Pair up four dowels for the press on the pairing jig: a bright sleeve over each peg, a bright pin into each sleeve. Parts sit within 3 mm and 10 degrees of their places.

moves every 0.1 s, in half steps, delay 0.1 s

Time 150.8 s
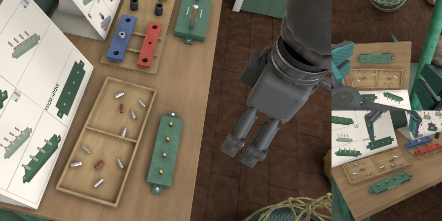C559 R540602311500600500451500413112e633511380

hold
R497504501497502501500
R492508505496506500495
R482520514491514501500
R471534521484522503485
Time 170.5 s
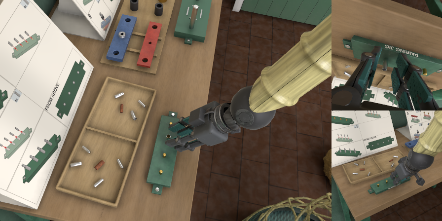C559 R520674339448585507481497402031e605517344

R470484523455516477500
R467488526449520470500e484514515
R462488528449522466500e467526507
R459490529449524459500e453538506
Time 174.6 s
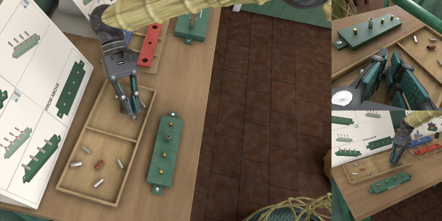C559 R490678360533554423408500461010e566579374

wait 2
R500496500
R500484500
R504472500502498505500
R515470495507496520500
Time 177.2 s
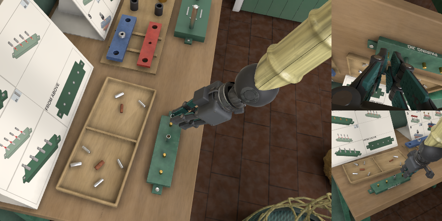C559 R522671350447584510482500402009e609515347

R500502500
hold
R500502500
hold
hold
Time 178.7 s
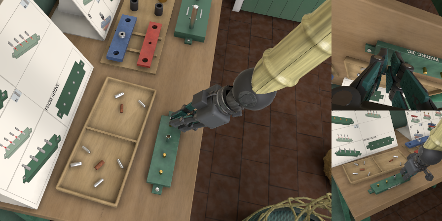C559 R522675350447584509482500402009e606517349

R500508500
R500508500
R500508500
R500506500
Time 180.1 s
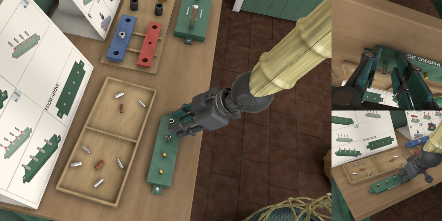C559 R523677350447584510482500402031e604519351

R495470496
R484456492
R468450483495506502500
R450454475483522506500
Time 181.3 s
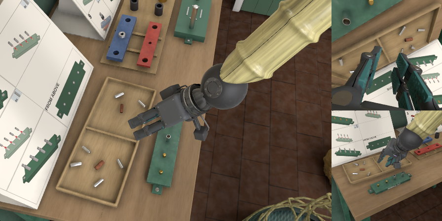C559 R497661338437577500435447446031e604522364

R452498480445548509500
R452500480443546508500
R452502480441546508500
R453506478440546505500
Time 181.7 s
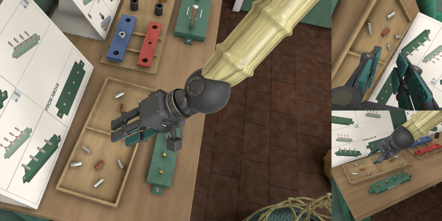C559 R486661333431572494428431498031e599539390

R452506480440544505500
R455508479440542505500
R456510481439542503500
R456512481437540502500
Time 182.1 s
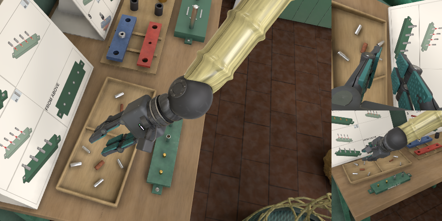C559 R476662328426566488438440551031e593563409

R455516479437540502500
R457522479438538500500
R460526481442534500500
R468530483451526501500
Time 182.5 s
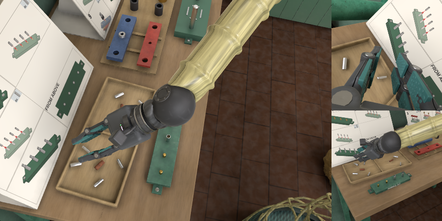C559 R466666324422560482460474588031e588590419

R477532487466518500500
R490530492482508502500
R498520495493502502500
R501510498
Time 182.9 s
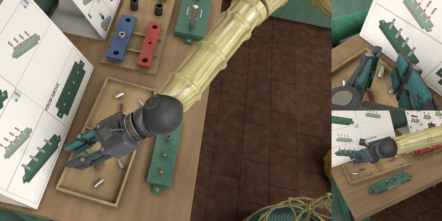C559 R461672322419555478474499596030e586610421

hold
hold
hold
hold
R500502500500500500491
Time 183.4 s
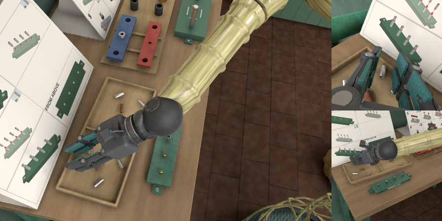C559 R461674322419555478474500597031e586612421

R500506500
R500510500500498500500
R501510498
R500510500
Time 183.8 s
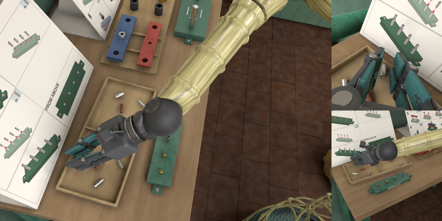C559 R461675322419555477473500596022e586612421

R500510500
R500510500
R501510498
R501510498
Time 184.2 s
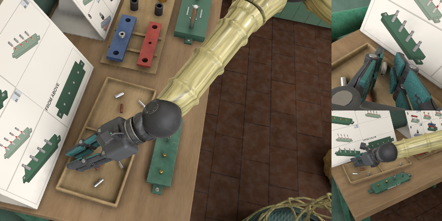C559 R461677322419555477473500596022e586614421

R500510500
R500500500
hold
hold
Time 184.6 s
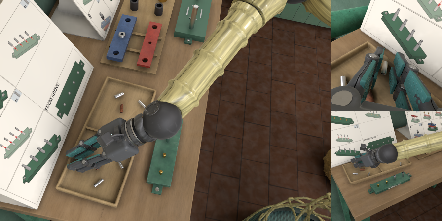C559 R461678322419554477473500596022e586615421

hold
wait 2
R500500500500500500478
hold
hold
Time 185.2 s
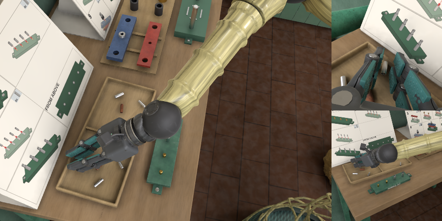C559 R461678322419554477473500596020e586615421

hold
hold
hold
R500494500
R501482498
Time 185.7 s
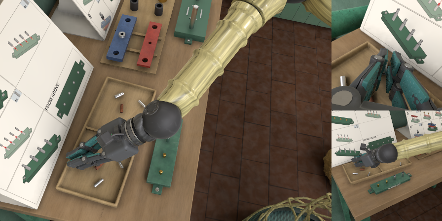C559 R461678322419554477473500596009e586615421

R507472498500500494500
R520470499497502480500
R530474499495502468500
R537478497496502460500e502422484
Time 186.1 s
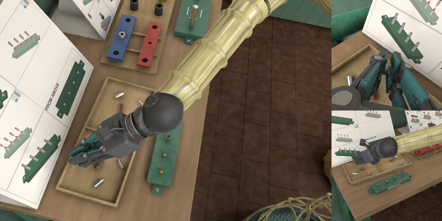C559 R464672322425561477474504596009e586607421

R539482498495504456500e500440483
R544486497494506448500e495452479
R551488496497506441500e491466477
R556488493498508437500
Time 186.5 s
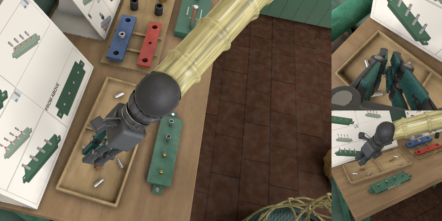C559 R473669322449582477481516597009e587592417

R560490493500510432500
R563492492502512428500
R563496492506512427500
R565500493511512427500
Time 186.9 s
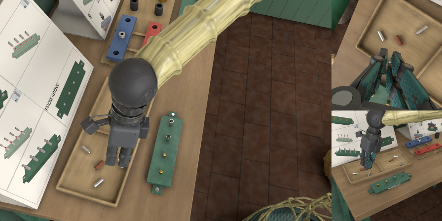C559 R486667321493598479498521598009e582589411

R564502494512512428500
R558504494514510435500
R550508493514508446500
R536514495514506458500
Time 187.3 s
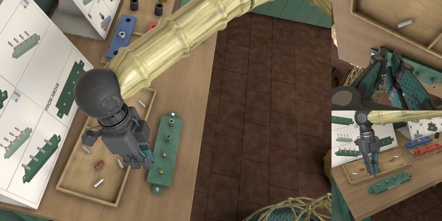C559 R499667320539591487514508599009e574591399

R522514498508504473500
R513514499506502485500
hold
hold
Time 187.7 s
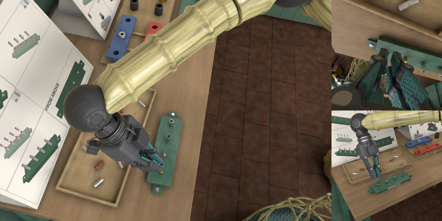C559 R504670319554584491517500598009e569594393

hold
hold
R500502500
R500506500
R501508498
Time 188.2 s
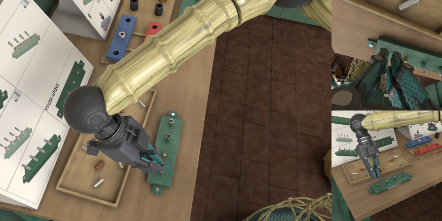C559 R504671319554584491517500598009e569595392

R501510498
R501510498
R501510498
R502510501
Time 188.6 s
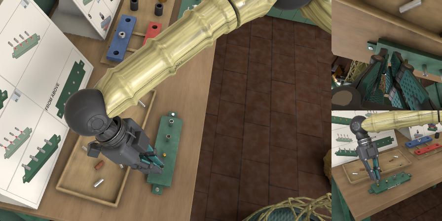C559 R504673319554584491517500598009e569596392

R502510501
R500508500
R500508500
R500510500
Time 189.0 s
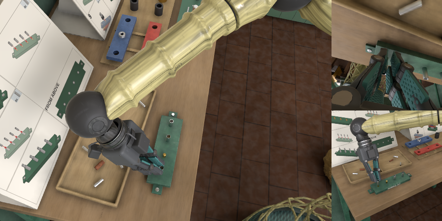C559 R504674319554584491517500598009e569597392

R500510500
R500508500
R500506500
R500506500
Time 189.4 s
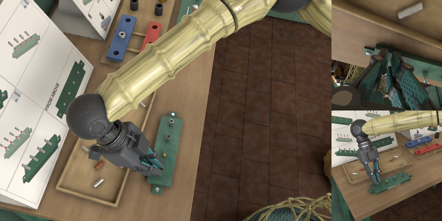C559 R504677319554584491517500598009e568598392

hold
hold
hold
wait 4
R501498498500500500521
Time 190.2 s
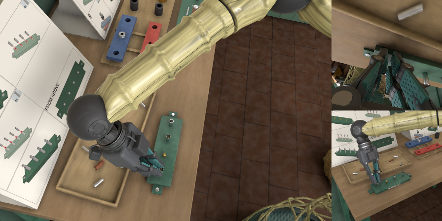C559 R504677319554584491517500598009e568598392

hold
hold
R500500500
R500496500
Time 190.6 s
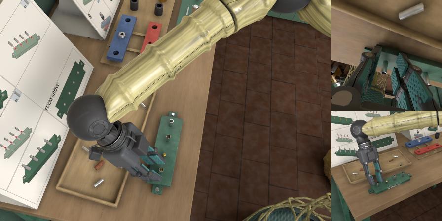C559 R504677319554584491517500598031e568598392

R500484500
R498476506497498503500
R491474522492494514500
R483478540486490525500
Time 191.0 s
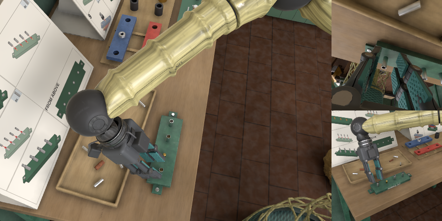C559 R504673320552585490516502599031e569597393

R475480561480484535500
R470486572479480543500
R466490579482478549500
R466492579483476551500
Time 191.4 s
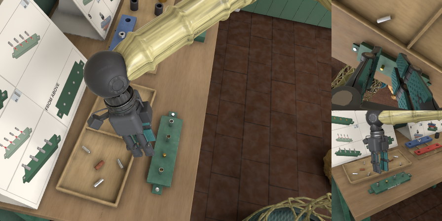C559 R498670333528594483501518598031e578594407

R466494579485474552500
R465498581488474555500
R465502581492476555500e578538583
R465504581494476555500e576542576
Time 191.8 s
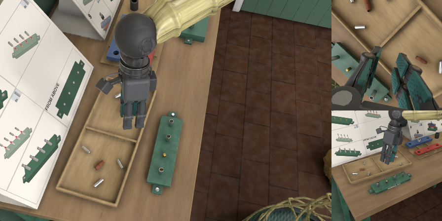C559 R490669351494597475473523594031e593597426

R466508579498476555500e571542566
R470510572502480552500
R475512561503484544500
R478514547502488533500
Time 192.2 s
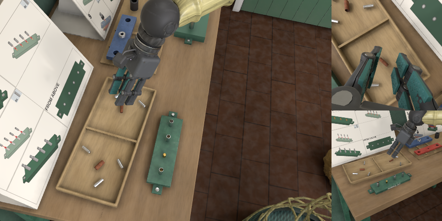C559 R483671367462588470452509587031e609606440

R486516527502492522500
R493514512502496511500
hold
hold
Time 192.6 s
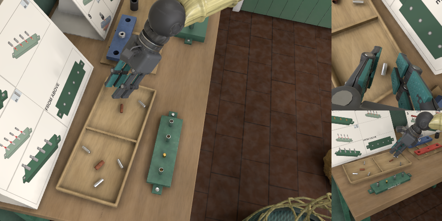C559 R480673373452582469446500584031e615611445

hold
R500502500500500500491
R499506502499498502500
R499510502
R502512501500498500500
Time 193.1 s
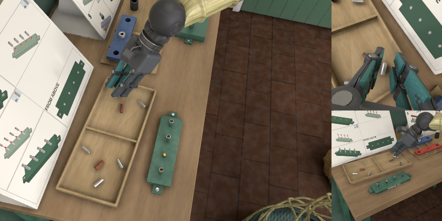C559 R480674373452582469446500584021e615612445

R501510498
R500510500
R500510500
R500512500
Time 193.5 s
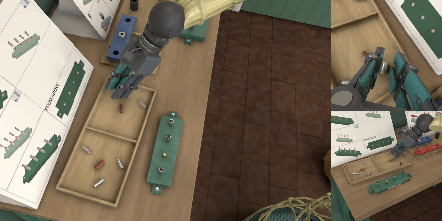C559 R480676373452582468445500583022e615613445

R501510498
R501510498
R500500500
hold
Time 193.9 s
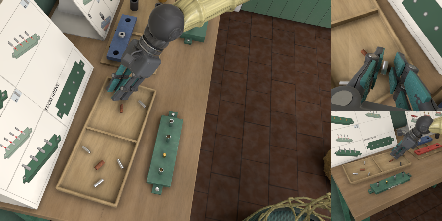C559 R480678373452582468445500584021e615614445

hold
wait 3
R501500498500500500479
hold
hold
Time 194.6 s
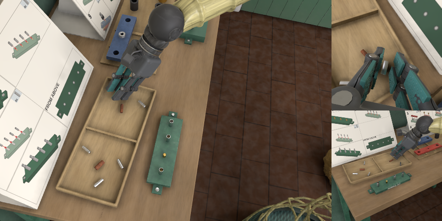C559 R480678373452582468445500583010e615614445

hold
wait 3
R498492499
R500478500
R500470500500508500500
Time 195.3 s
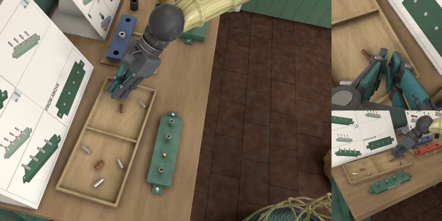C559 R480678373452582468445500584009e615614445

R498470499501520498500
R496480499501534496500
R496488499501548498500
R496498499500550500500e486468486
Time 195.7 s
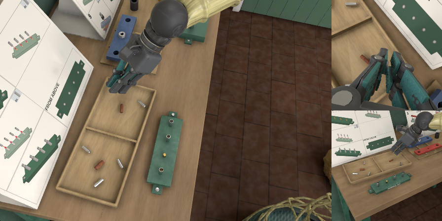C559 R480672373449583476458500591009e614607444

R496506499499542502500
R497514501499530502500
R497514501500518500500
R501516498500508500500
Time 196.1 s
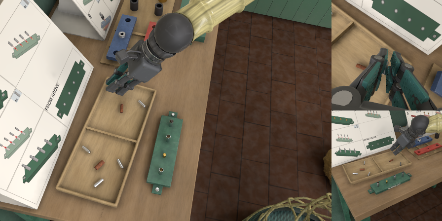C559 R479673374443582493488500599009e612603442

R501520498
R501520498
R500514500
R500506500
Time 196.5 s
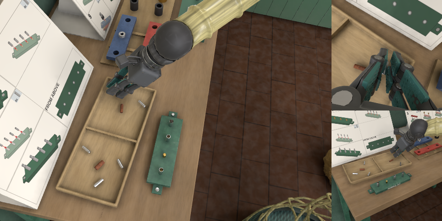C559 R479677374443582495491500600009e611604441

R500502500500500500516
hold
hold
hold
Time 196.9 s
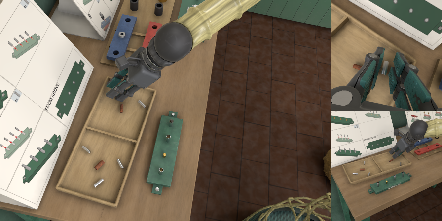C559 R479678374443582495491500600026e611605441

hold
R503498499499500513500
R506496500498500533500
R512494502495500547500e560568544
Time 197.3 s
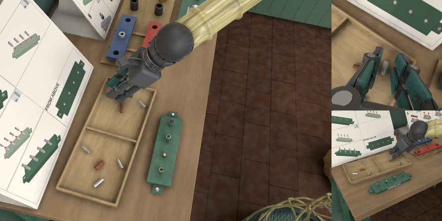C559 R479678373440580495491500600026e612605442

R515496501495500552500
R511498500496500539500
R505498498
hold
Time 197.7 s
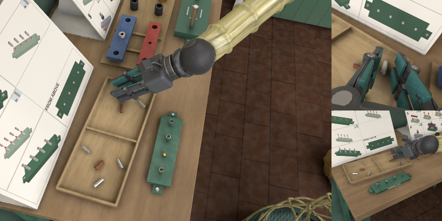C559 R482677374418557493491500600026e623621450

hold
R500500500499500502496
R500502500
R501508498
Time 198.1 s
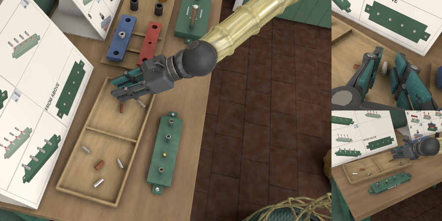C559 R482677374417555492491501600025e624622450

R501510498
R501510498
R500500500
hold
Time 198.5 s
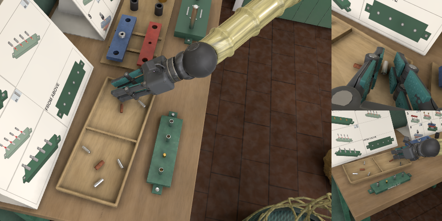C559 R482678374416554492491500600022e624623450

hold
hold
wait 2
R501500498502500501478
hold
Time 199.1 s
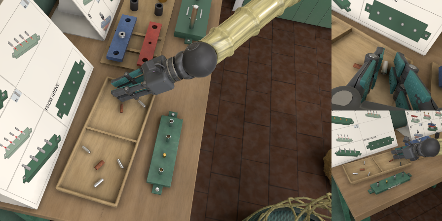C559 R482678374416554492491500600022e624623450

hold
R500500500
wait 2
R500496500
R500484500
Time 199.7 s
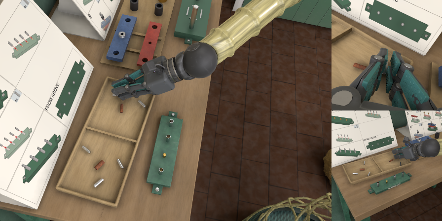C559 R482678374416554493491500600009e624623450

R502472494498500493500
R510468480496500481500
R517472466495500468500
R523478457494502455500e461426472
